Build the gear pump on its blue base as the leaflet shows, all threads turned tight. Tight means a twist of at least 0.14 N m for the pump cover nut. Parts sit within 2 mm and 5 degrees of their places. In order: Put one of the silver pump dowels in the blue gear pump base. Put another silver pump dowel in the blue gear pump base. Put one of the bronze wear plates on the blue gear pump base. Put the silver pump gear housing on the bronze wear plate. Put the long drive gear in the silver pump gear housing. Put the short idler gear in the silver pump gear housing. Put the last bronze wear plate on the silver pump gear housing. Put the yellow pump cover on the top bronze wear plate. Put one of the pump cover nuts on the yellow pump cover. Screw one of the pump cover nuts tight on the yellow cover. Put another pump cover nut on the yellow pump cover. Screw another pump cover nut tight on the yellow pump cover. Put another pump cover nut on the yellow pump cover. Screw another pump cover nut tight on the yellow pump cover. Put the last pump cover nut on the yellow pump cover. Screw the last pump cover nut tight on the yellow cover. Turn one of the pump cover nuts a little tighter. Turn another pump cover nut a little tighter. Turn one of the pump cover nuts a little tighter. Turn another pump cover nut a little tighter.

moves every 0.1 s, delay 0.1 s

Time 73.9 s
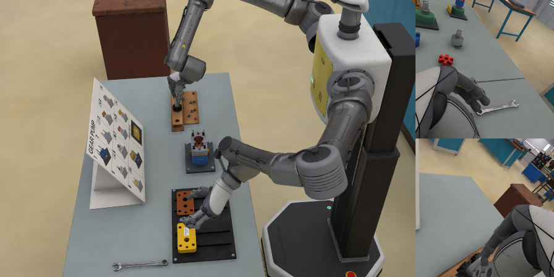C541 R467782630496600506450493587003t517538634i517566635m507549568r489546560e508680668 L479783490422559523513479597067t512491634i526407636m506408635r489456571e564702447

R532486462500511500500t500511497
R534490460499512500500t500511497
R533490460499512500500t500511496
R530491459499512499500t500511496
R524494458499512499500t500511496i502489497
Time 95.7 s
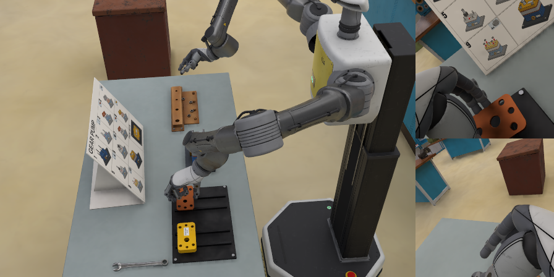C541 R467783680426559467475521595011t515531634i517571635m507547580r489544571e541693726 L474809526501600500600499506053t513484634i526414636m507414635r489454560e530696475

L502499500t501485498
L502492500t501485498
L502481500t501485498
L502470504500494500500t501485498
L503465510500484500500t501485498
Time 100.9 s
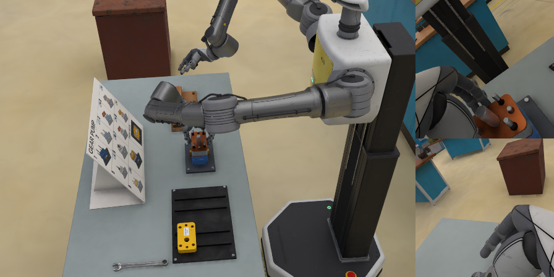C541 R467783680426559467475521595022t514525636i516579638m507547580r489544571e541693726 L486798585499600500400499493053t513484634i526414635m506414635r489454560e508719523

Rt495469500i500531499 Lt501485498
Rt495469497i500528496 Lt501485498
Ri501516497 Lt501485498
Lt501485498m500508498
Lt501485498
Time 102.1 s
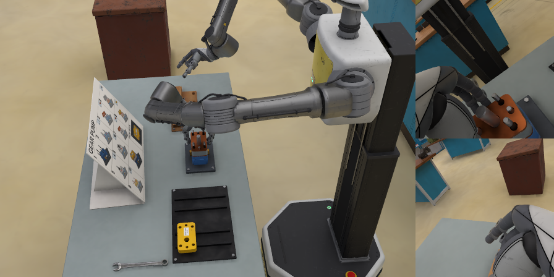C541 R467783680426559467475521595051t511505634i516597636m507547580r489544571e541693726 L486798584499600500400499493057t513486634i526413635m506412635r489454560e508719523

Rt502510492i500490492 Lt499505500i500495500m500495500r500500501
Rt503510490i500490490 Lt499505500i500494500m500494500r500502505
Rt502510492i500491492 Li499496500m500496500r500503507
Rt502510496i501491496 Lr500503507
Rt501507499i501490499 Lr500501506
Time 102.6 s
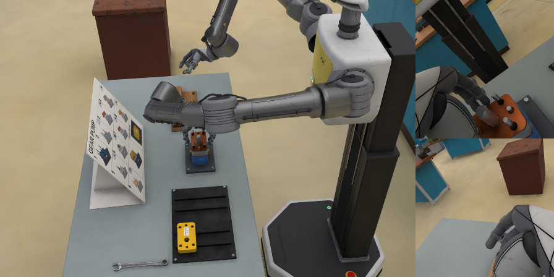C541 R467783680426559467475521595026t515521622i517580624m507547580r489544571e541693726 L486799585499600500400499493067t512491634i526407635m506407635r489457567e508719523

Rt501505500i501489500 Lm501500500r500500504
Ri500495500
Rt501503500i501495500
Rt500503500 Lr500500501
Rt501505500
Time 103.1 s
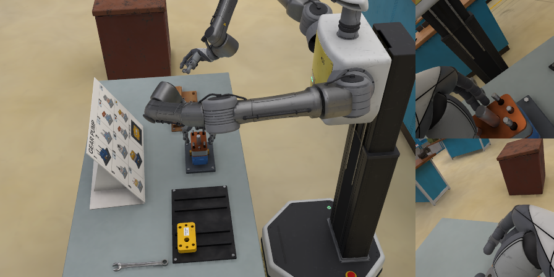C541 R467783680426559467475521595015t516527622i518570624m507547580r489544571e541693726 L486799585499600500400499493068t512491634i525407635m507407635r489457571e508719523

Rt501505500i500499500
Rt500503499i500497499m500500499
Rt500502500i499500500m500501500 L502497499
L502494499
Ri500501500 L501487499e499489503
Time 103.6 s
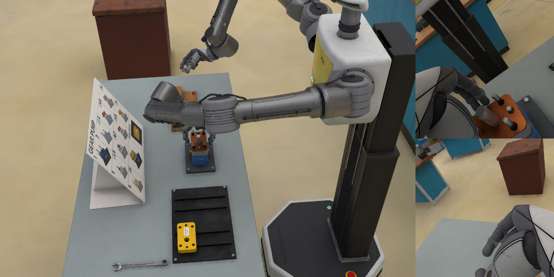C541 R467783680426559467475521595010t517532622i518568624m507547580r489544571e541693726 L486798585499600500400499493068t512491634i525407635m507407635r489457571e508719523

L501479499e499487501
L501473495500505500500t500502500i500498500m500498500e500484501
L501471487500512500500
L500478475500522500500
L499488462499534500500
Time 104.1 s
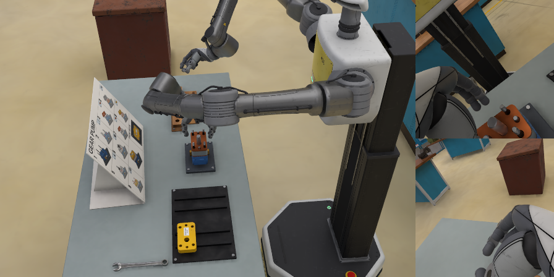C541 R467783680426559467475521595010t517532622i518569624m507547580r489544571e541693726 L485786580498600500400498509071t512493634i525405635m507405635r489457571e508709521

L499498452499543499500
L499501447498548499500
L499503446498550500500
L498505445498551500500
L499507445498551500500
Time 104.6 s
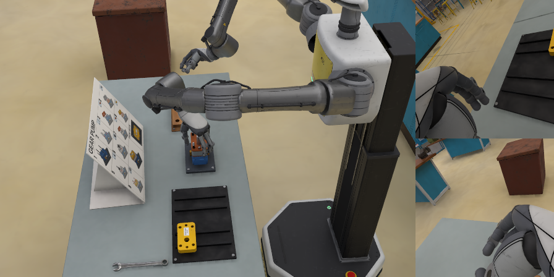C541 R467783680426559467475521595010t517532622i518569624m507547580r489544571e541693726 L483787554499600501440498580071t511493634i525405635m507405635r489457571e511699513

L499507445498551500500e514478470
L498507445499550500500e518477466
L498507444499550500500
L499508444499551500500
L499507445499551500500
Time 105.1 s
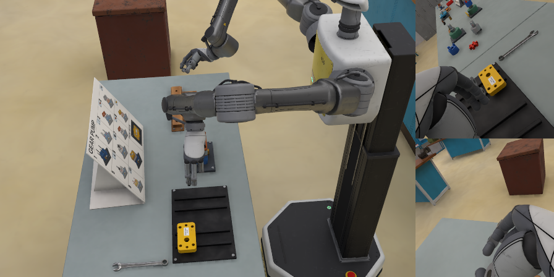C541 R467783680426559467475521595010t517532622i518569624m507547580r489544571e541693726 L480791526500600501526499597071t511493634i525405635m507405635r489457571e521688491

L499507445499551500500
L499508445499550501500e549492445
L500508446500549501500e553494449
L500507449500547500500e552498456
L500507455500542501500e547507462
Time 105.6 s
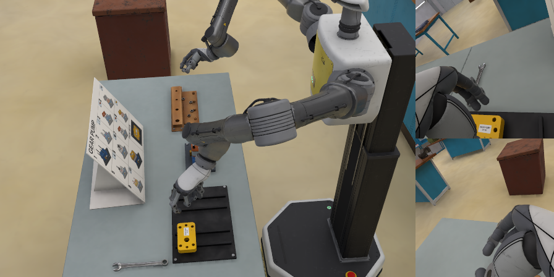C541 R468783680426559467475521595010t517532622i518569624m507547580r489544571e541693726 L478795500501600500591499542071t511493634i525405635m507405635r489457571e545684464

L500508462501534501500e537515470
L500512473501523501500e522516481
L500516485501512501500e505515492
L500515495500505501500
hold
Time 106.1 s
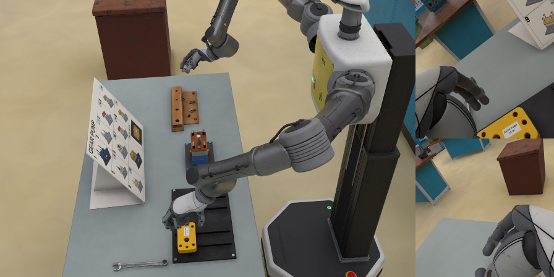C541 R467783680426559468475521595010t517532622i518569624m507547580r489544571e541693726 L477802488501600500600499506071t511493634i525405635m507405635r489457571e554690455

L501501501
L502499501
hold
hold
hold
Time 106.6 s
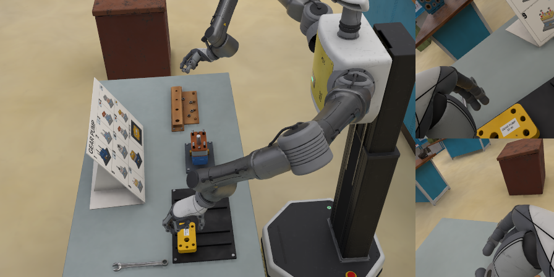C541 R467783680426559468475521595010t517532622i518569624m507547580r489544571e541693726 L477802488500600500600500506071t511493634i525405635m507405635r489457571e554691455

hold
R501499501 L501499501
R501499501
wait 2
L500509501
L500519501
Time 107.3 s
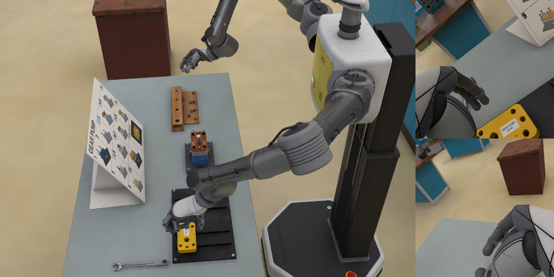C541 R467783680426559468475521595010t517532622i518569624m507547580r489544571e541693726 L477802488500600500600500506071t511493634i525405635m507405635r489457571e554691455

L500523501
L500519500
L501516500
L502513500
L502508500
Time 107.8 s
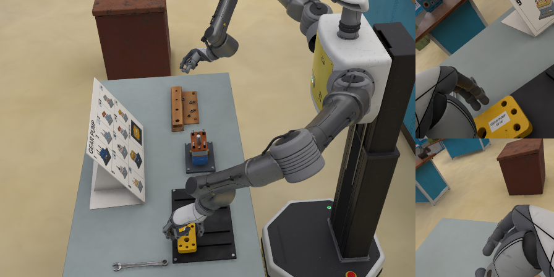C541 R467783680426559468475521595010t517532622i518569624m507547580r489544571e541693726 L477814488500600500600500506071t511493634i525405635m507405635r489457571e550699456

hold
hold
Lt500499500i500502500m500502500
Lt501496500i500505500m500505500
hold
Lt501496500i500505500m500505500
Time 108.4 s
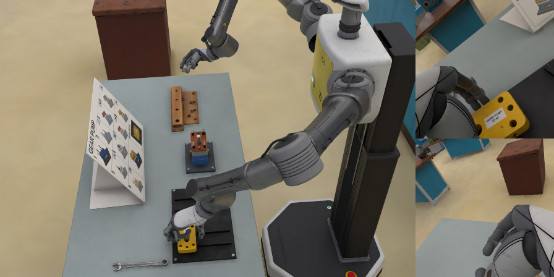C541 R467783680426559468475521595010t517532622i518569624m507547580r489544571e541693726 L477814488500600500600500506064t512490634i525409635m507409635r489457571e550700456

Lt501496500i500505500m500505500
Lt501496500i500505500m500505500
Lt501496500i500505500m500505500
Lt501496500i500499500m500499500
Lt500495500i500502500m500502500
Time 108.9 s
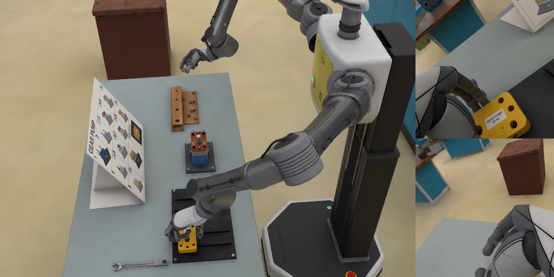C541 R467783680426559468475521595010t517532622i518569624m507547580r489544571e541693726 L477814488500600500600500506055t513485634i525414636m507414635r489457571e550700456

Lt501487499i500506500m500506499r500499497
Lt501480497i499511499m499511498r500500497
Lt501479496i499511498m499511497r500500497
Lt501477496i499513498m499512497r500500497
Lt501477496r500500497
Lt501477496r500500497
L501496500t501477496r500499497
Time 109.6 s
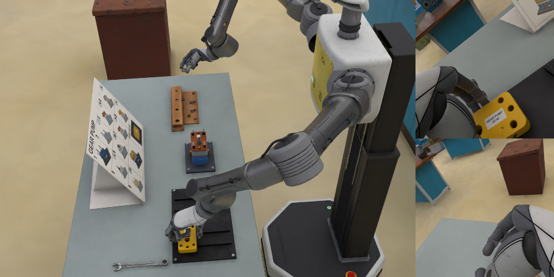C541 R467783680426559468475521595010t517532622i518569624m507547580r489544571e541693726 L477814488500600500600500506053t513484634i525415635m507415635r489457565e550700456

L501494500t501477496r500499497
L501490501t501477496r500499497
L501488501t501477496
L501485501t501477496r500499498
L502485501t501477496
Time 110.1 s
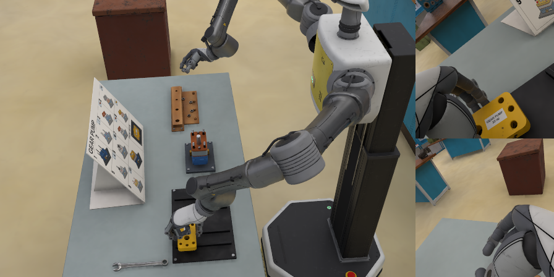C541 R467783680426559468475521595010t517532622i518569624m507547580r489544571e541693726 L476811488500600500600500506053t513484634i525416635m507415635r489455562e552697455

L502490500t501477496r500498499
Lt501477496
Lt501477496
Lt501477496
L501496501t501477496
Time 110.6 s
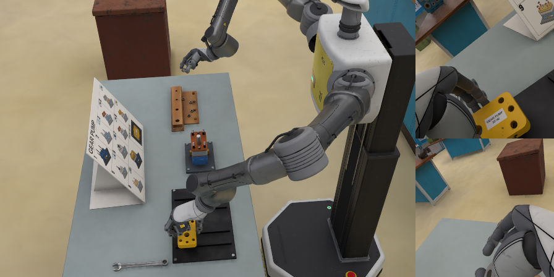C541 R467783680426559468475521595010t517532622i518569624m507547580r489544571e541693726 L477808488500600500600500506053t513484634i525416635m507416635r489453560e552695455

L501487501t501477496
L501477503t501477496
L502470512t501477496e503481504
L503468523501500500500t501477496e500481506
L503473537t500477496e493485509
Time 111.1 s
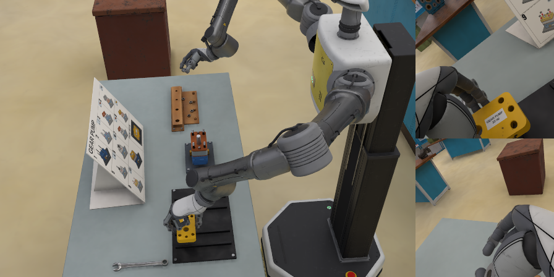C541 R467783680426559468475521595010t517532622i518569624m507547580r489544571e541693727 L477797492500600500600500506053t513484634i525416635m507416635r489453560e555688456

L503480547t500477496
L503485553t500477496m500511498
L503486553501501499500t500477496
L504486553t500477496
L504486552501500500500t500477496e473494523
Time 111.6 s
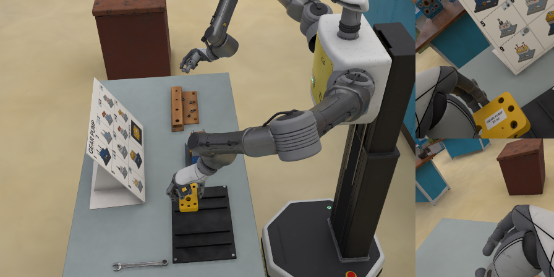C541 R467783680426559468475521595010t517532622i518569624m507547580r489544571e541693726 L479790515500600501600499506053t513484634i526416635m507416635r489453560e546685463

L504485552t500477496e471494526
L503486552501501500500t500477496e471494529
L504487552t500477496
L503488552501501500500t500477496m500511497
L504489550t500477496
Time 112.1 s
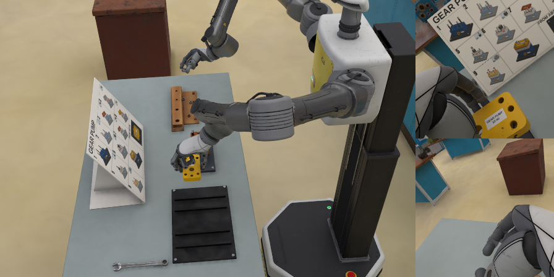C541 R467783680426559468475521595010t517532622i518569624m507547580r489544571e541693726 L481783545500600503600500505053t513484634i526416635m507416635r489453560e533682478

L504493547501501500500t500477496
L504496544t500477496i499511498e476501534
L503497544502501500500t500477496e477501536
L503498544t500477496
L503498543t500477496
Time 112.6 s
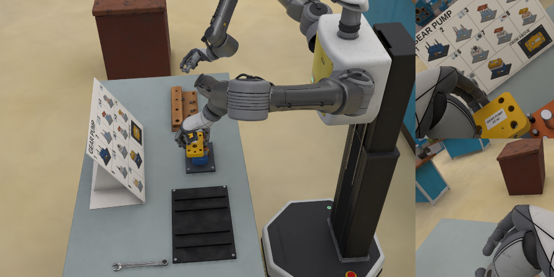C541 R467783680426559468475521595010t517532622i518569624m507547580r489544571e541693726 L483781569501600504600499504053t513484634i526416635m508416635r489453560e521682496

L504500542t500477496
L503500539501500501500t500477496
L503507527t500477496
L502512513t500477496
L502509503t500477496
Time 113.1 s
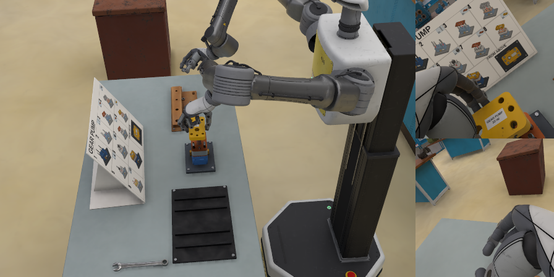C541 R467783680426559467475521595010t517532622i518569624m507547580r489544571e541693726 L485783585500600505600500504053t513485634i526416635m508416635r489453560e514686511

L501502499t500477496
Lt500477496
Lt500477496
Lt500477496
Lt500477496
